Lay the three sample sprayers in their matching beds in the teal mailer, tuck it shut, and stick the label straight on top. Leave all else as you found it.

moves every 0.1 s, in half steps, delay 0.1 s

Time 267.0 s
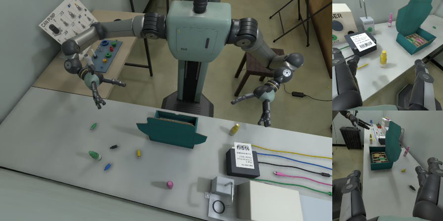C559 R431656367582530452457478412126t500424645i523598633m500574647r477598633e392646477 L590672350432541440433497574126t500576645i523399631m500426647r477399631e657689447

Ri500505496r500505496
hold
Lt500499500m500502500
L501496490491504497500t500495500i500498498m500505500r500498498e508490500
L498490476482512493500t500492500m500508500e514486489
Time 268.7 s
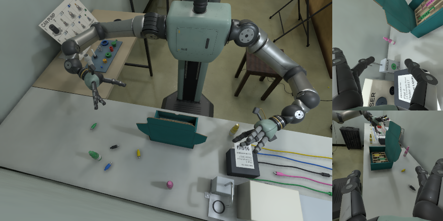C559 R431656367582530452457478412126t500424645i523603629m500574647r477603629e392647477 L567665307412529463513591539068t500548645i523400632m500462647r477400632e658668396

L413528463449526470500t500491500
L415534467450524468500t500497500i500498498m500510499r500498498
L419540474453522468500m500501500
L420542476454522469500t500498500
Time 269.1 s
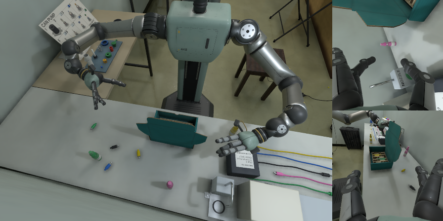C559 R431656367582530452457478412126t500424645i523603629m500574647r477603629e392647477 L547672298413537468539592499055t500540645i523400632m500468647r477400632e646668381

L425540477453520471500t500497500i500496496r500496496
L429538475453520471500i500496496r500496496
L436532477454520469500
L443526478456520471500i500497498r500497498
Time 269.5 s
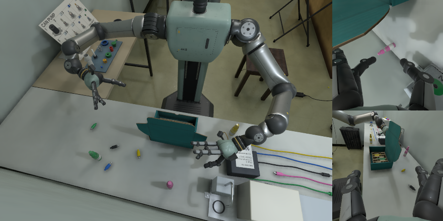C559 R431656367582530452457478412126t500424645i523603629m500574647r477603629e392647477 L533681293416544467554577466056t500539645i523400632m500465647r477400632e637667374

L449520478456520471500
L457516478457520472500i500497497r500497497
L460512478456520471500
L463510478459520471500
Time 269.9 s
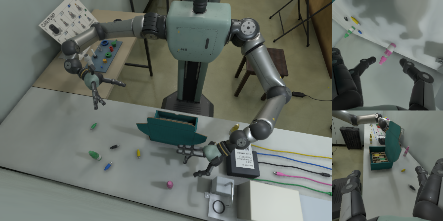C559 R431656367582530452457478412126t500424645i523603629m500574647r477603629e392647477 L520687287423552464560543433055t500538645i523398630m500465647r477398630e625663366

L464508479460520472500
L467508482461518474500
L476506485469514481500
L484502490479510488500
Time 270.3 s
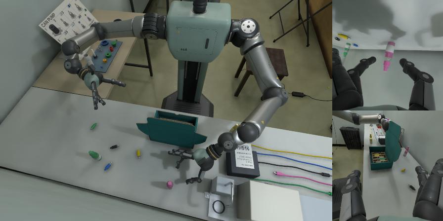C559 R431656367583530452457478412126t500424645i523603629m500574647r477603629e392647477 L512689282428556459556512418055t500538645i523397629m500465647r477397629e620660362

L494500497490504493500
hold
hold
hold
